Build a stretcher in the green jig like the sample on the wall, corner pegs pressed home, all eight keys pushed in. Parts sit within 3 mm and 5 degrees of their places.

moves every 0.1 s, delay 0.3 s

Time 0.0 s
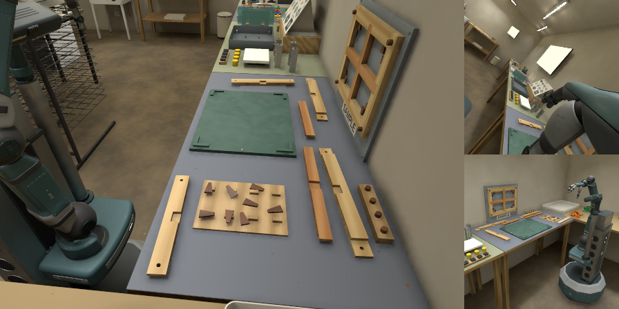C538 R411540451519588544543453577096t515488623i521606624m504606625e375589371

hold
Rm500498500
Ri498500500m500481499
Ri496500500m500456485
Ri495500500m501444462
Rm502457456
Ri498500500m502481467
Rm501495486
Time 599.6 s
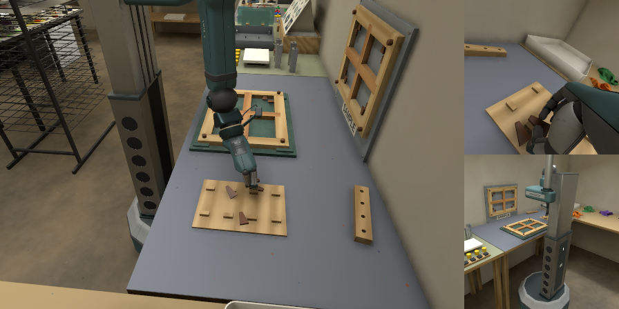C538 R516631392523597504520499402007t517528607i519556607m506544566e488494431

R516500562500486502500t500503498i501495498
R516499562500485502500t500504498i501494497m500501498
R516499562500484501500
R516499561499484501500
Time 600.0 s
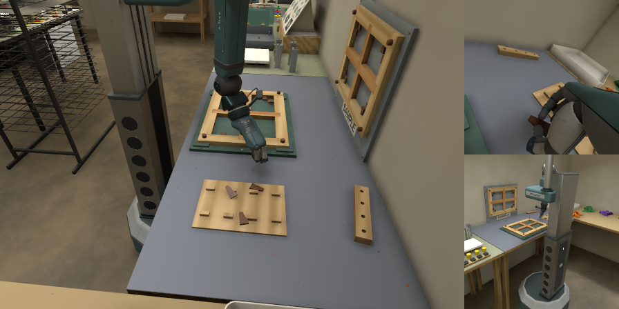C538 R523631418519598507538499408007t517529606i519556609m506545565e499492438

R516499562499483501500m500500499
R516499562499482501500
R516499563499481501500
R516499563499480502500
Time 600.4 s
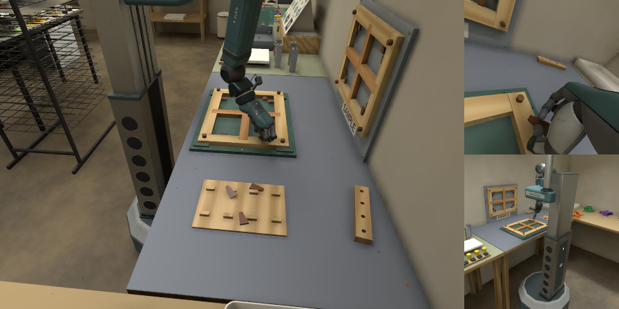C538 R529630443515598510559499420007t518529607i519556609m506545563e512492450

R516499563499480502500
R516499563499479501500
R516499563499479501500
R516499563499479501500
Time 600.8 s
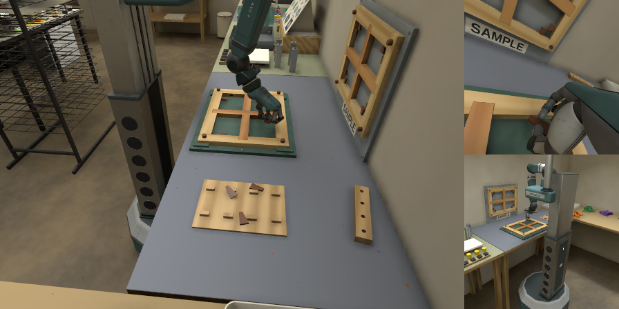C538 R536630469509599511580500440006t518529607i519556609m506545563e524492468

R516499564499479500500
R515499564499479500500
R515499563499480501500
R515499562499481501500
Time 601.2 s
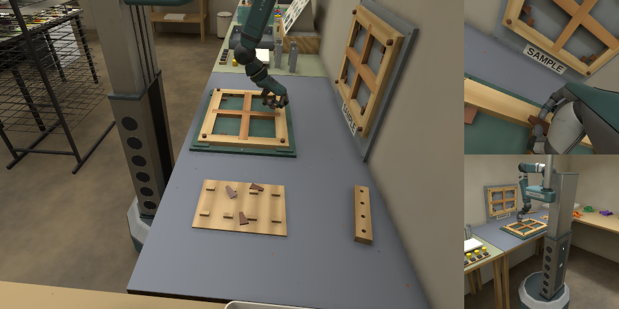C538 R543630494504599511595500468006t518529607i519556609m506545563e531492491

R514499560499482500500
R510499549499485500500
R507499535499490500500
R504499519500495500500
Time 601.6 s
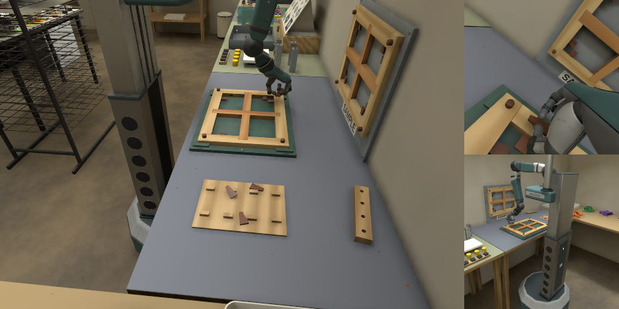C538 R549629519500600509600500496006t518529607i519556609m506545563e532490513

Rt500501498i500495497
R500499502t500499499i500496498m500500501
Rm500499502
Rm500499503
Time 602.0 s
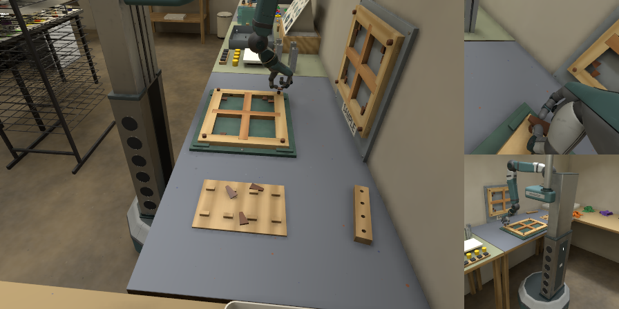C538 R552629528499600508600501506007t518529607i519556609m506545563e531489520

hold
R500502500499499500500
R500504501498497499500
R500505501498496499500
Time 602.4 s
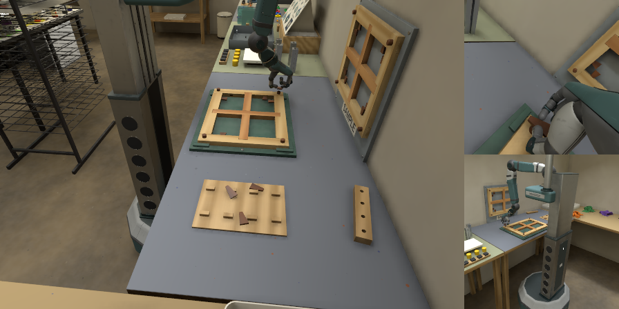C538 R552629528499600509600500505007t518527606i519555609m506544565e531489520

R500505500
R500504500
hold
hold
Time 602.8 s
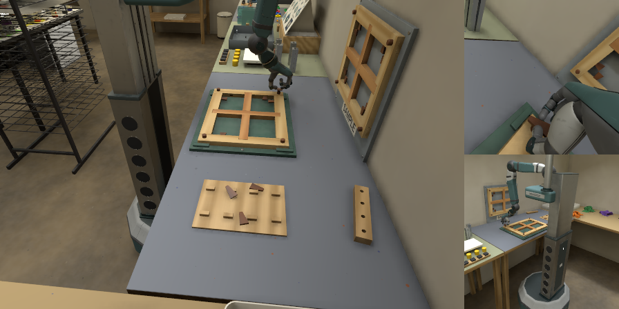C538 R552631529500600506600500509007t518527606i519555609m506544566e531491520

hold
Ri500499499
Rt499500500i500499500
Rt500498500i500502500
Rt500495501i500505500
Rt499491501i498516499m500500502
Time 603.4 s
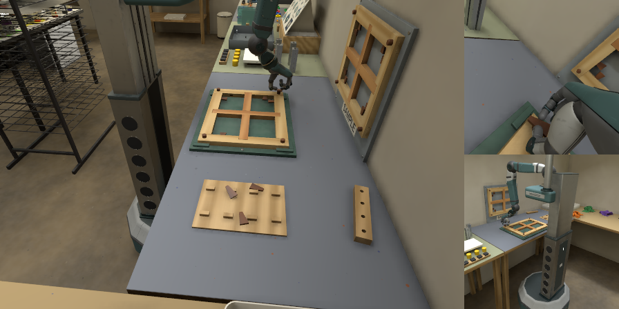C538 R552631529500600506600500509007t518527606i519555609m506544566e531491520

Ri498516499m500499505
Rt499499499i498511499m500500506
Rt500502499m500500506
R499498499
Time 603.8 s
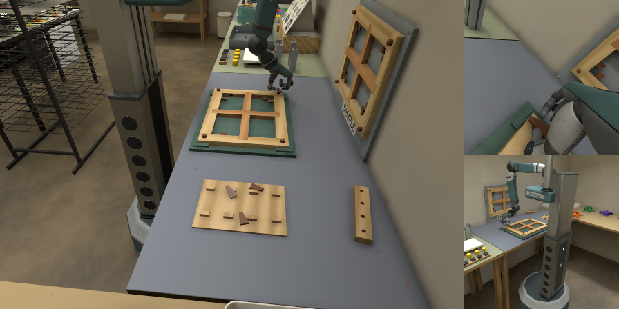C538 R552631529500600506600500509021t517520607i517568608m506544568e531491520

R496493499
R496488499
R498485500m500500501
R499487500
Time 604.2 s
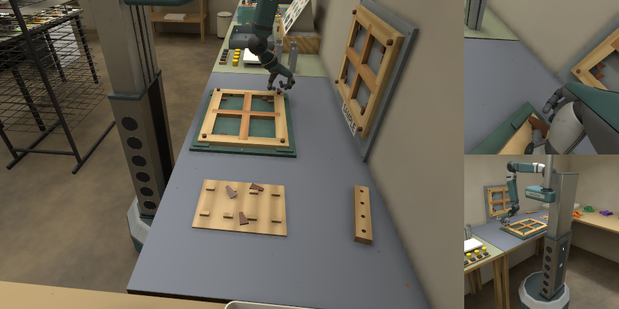C538 R551630528500600506600500509021t517521606i517572608m506544574e531490520

R500493500
hold
R500500500
hold
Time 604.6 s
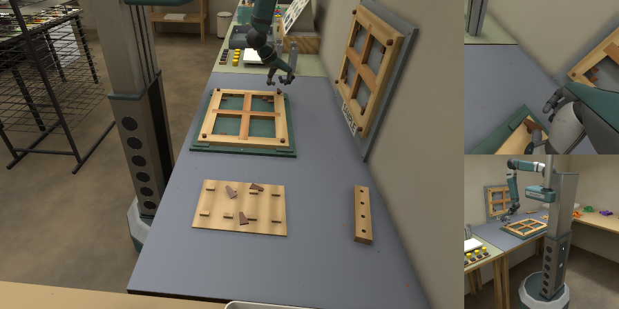C538 R550625528500600506600500509021t517522606i517572608m506544574e530485520

Rt500500501i500501502
Rt501495508i499508510
Rt502483516i498520516
Rt500473516i499527514
Rt500472509i500521507
Rt498483502i501512501
Rt498491499i501505499
